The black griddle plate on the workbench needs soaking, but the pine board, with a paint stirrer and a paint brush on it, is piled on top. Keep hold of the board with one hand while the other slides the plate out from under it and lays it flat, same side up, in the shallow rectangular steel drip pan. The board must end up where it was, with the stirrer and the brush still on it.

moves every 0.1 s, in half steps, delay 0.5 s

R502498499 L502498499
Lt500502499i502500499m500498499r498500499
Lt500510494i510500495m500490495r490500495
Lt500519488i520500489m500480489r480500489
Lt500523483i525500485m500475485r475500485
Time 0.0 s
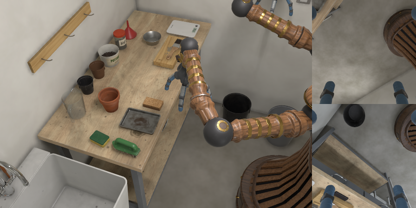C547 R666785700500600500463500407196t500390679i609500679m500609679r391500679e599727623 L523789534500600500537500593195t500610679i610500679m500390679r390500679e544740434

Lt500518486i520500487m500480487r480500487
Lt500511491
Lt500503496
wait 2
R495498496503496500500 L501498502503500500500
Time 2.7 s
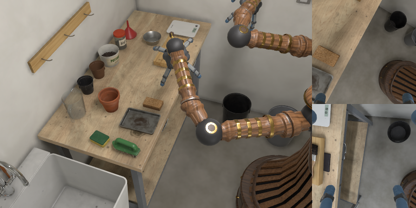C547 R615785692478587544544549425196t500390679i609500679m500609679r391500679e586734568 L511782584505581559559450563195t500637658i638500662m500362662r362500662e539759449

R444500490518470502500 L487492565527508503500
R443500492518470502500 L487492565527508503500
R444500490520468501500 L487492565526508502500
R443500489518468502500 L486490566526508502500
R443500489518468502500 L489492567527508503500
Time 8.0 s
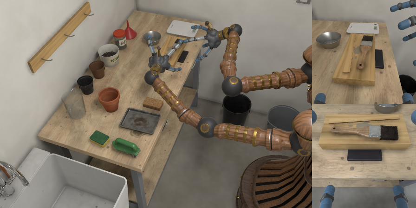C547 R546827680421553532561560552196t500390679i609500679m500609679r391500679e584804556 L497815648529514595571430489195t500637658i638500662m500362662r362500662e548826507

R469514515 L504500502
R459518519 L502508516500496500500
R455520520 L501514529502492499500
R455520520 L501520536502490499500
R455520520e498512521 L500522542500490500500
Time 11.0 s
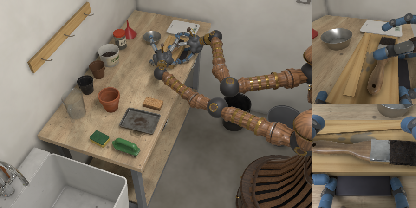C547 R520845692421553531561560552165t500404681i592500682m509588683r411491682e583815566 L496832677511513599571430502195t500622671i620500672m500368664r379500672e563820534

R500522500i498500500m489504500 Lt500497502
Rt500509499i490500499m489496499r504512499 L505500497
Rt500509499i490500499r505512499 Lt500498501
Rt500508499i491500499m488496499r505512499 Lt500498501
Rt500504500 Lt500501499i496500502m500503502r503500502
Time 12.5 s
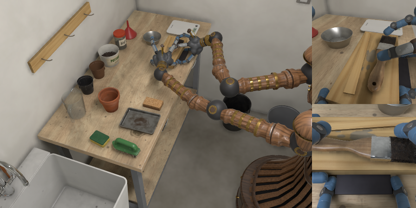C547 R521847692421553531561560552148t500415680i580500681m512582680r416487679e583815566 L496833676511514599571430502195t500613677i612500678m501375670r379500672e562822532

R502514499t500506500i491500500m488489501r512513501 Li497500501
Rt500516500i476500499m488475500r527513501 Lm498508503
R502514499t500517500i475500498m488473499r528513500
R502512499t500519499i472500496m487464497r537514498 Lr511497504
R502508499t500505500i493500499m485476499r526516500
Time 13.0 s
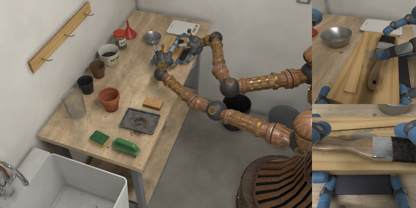C547 R521847692421553532561560552148t500415680i580500681m512582680r416487679e583815566 L496833676511514598571430502195t500609678i600500681m502379671r383502674e562823532

R502508499t500485499i519500499m490500499r501511499 Lt500505500i514500496m497505506r506497504
R502506499t500490499m487497499r505514499 Lm496506507r506496505
Rm484497499r506517499 L508496497t500504499m496510508r508496505
R504508499t500505499i505500500m483492499r510518499 L508498497m496516509r510495505
R506510498500500500500m481490500r512520500 Lm495519509r511494504
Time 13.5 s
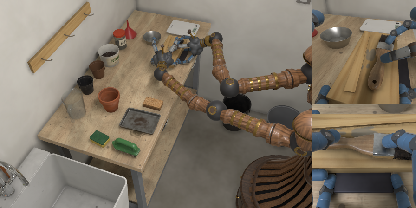C547 R521849691422554531561560551121t500435680i552500679m517576680r422482679e584816565 L496833676511514598571430502195t500607678i598500682m503381671r383503674e562823532

Rt500505500i496500500m481499501r502519501 Lm494520509r512493504
R508510497t500507500i489500500m482488502r512518502 Lm493521509r513492505
Rt500517498i474500496m483472499r529517499 Lm492522509r514491505
R509512499t500526494i461500490m483455493r544517493 Lm492524509r515490506
R509510499t500519495i472500492m482460494r540517494 Lm491524509r516489506
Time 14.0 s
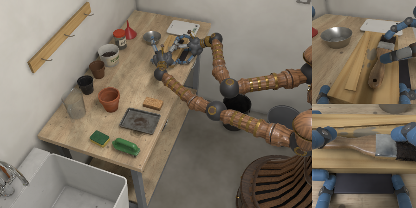C547 R521849691421553531561560552131t500427679i573500679m517578677r422483677e584816565 L496833676511514598571430502195t500612677i612500678m503378674r382504676e562823532

Rt500486502i520501503m482494501r507518501 Lm490525508r517488506
R507504495t500479505i526504505m480492501r510522502 Lm490526508r518488506
R509504496t500482504i530505505m477491501r511524502 Lm489526508r519487506
R514506495t500496501i510501501m475487501r514526501 L508496494m488526508r521486507
R518508495i499500500m473485500r516528500 Lm487525507r522485507
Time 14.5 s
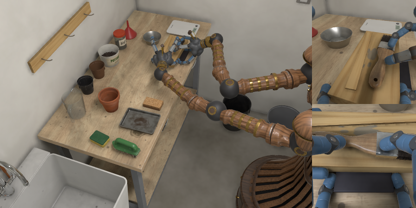C547 R522850691421553531561560552104t500450675i548497675m519573677r425480677e584817565 L496833677511514598571429502195t500612677i612500678m503382675r383505675e562823532

R520508493t500501500m478498501r501522501 Lr523484507
R521510492i495500500m480500501r500520501 Lm486525507r525483507
R523510491t500503500i495500500m481500501r500519501 Lm485524507r526482508
R526514492t500501500i499500500m481499501 Lr528482509
R524516493t500508498i489500498m481487500r513518500 Lm484523507r529481509
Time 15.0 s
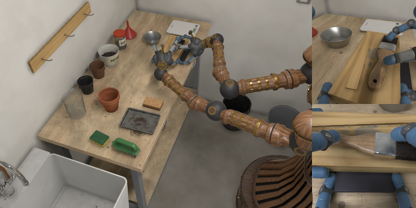C547 R522849691421552531560560552123t500433679i572501679m519575678r425481678e584817564 L496833677511514598570429502195t500612677i612500678m503386676r382505675e562823532

R526518492t500519496i474500494m481471497r529519497 Lr531480509
R527520490t500521495i471500492m481467496r533519496 Lm484522506r533479509
R527518490t500523493i467500489m479456491r544520491 Lm483523506r534478509
R529516489t500508498i482502495m478466495r535522495 Lr536477510
R529512489i494500500m475467495r533525495 Lr537476510
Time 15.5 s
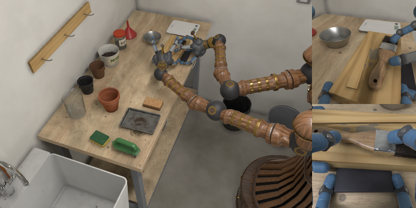C547 R526849689420551531560561553121t500435679i566500679m519576678r424481678e584818563 L497833677512514598570429502195t500612677i612500678m502389677r381505674e562823532

R534510489t500482507i526500510m473491503r509526503e502504496 Lm482523506r538475509
R540510487m470487502r514530502e503506493 Lr539475509
R543510484i521500506m467484501r516533501e503510490 Lm481524507r540474509
R543514484m465481499r520535500e503510490 Lr542473508
R543514484m462479498r522538499 Lm480525507r543472508
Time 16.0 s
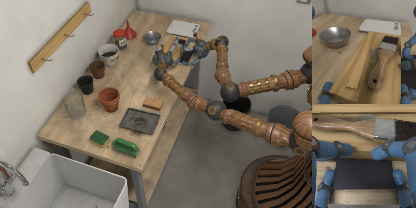C547 R530852687421552531560560552086t500461672i530500669m527567677r433473676e584820562 L497833677512514598570429501195t500612677i612500678m502388677r381505675e562823532

R544512486m459477497r523541498 Lr543472508
R544514486m456475496r525544497 Lm479527508r544471508
R541514486m453473495r527547496 Lm479528508r545470508
R532518490m450472494r529550494 Lm478529508r546470508
R520524493m447470493r531552493 Lm478531508r546469506
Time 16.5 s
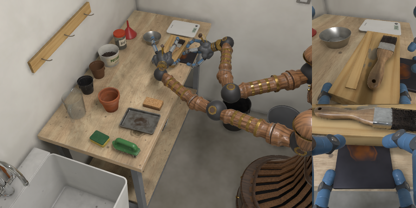C547 R538852684420552531560560553104t500444679i556500679m526568678r432474677e585820559 L497833676512513598571429501195t500612677i612500678m502385676r383503675e562823532

R513528498m444469491r531556491 Lm477533508r546468506
R512528499m443468491r532557491 Lm477534509
R510528497m443467490r533557490 Lm477535508r547467505
R509526499m443466490r535557490 Lm476536508r547466505
Rm443464489r536557489 Lm476537509r548465505
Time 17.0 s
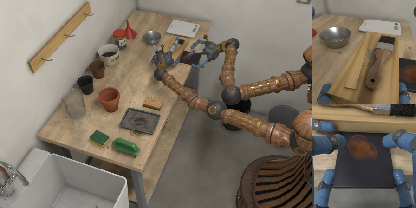C547 R545853681420552531560560553102t500444679i556500679m528566677r435472677e585821557 L497833676512513598570429501195t500612677i612500678m502383675r385503676e562822532

Rm443463488r537557488 Lm475537509
R509520499m444462487r538557487 Lm475538509r548464505
R509524499m444460487r540556487e500504497 Lm474539508r548463504
R509528499m444459486r541556486 Lm474540508
R509530499m444458485r542556485 Lm474541508
Rm444457485r543556485 Lm474542508r549462504
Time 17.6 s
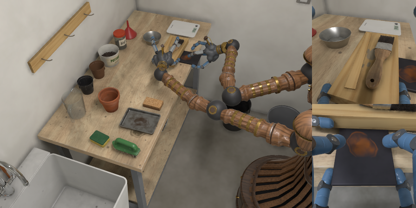C547 R546855681420552531560560552102t500444679i556500679m529565676r435471677e586823557 L497833676512513598570429501195t500612677i612500678m502383675r385504677e562822532

Rm472482492r518528492 Lm473542508
Rm509518509r482492509 Lm473542508r549462504
Rm514523511r476487511 Lm472543508
Rm513522509r478487509
Rm511512504r487489504 Lm472544508
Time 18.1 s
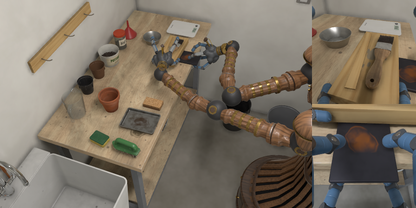C547 R546859681421553531561560552073t500444679i556500679m486536671r464513671e586823557 L497833676511514598570429502195t500612677i612500678m502384675r385504677e562822532

R500498497m509505501r494491501 Lm471545508r550462504
R499498496
Rr499497500 Lm471546508
Lm470546508
hold
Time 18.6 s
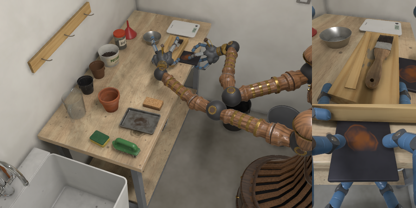C547 R547859681421553531561560552090t500444679i556500679m493553678r447507678e586824556 L497833677511514598571429502195t500612677i612500678m502385676r385505677e562823532

Rt500497500i503500500m500503500r497500500
Rt500492500i508500500m500509500r492500500 Lm470546508r551462504
Rt500486500i514500500m500514500r486500500
Rt500483500i517500500m500517500r483500500 Lr551462504
Rt500482500i519500500m500519500r481500500 Lr551462505
Rt500482500i519500500m500519500r481500500
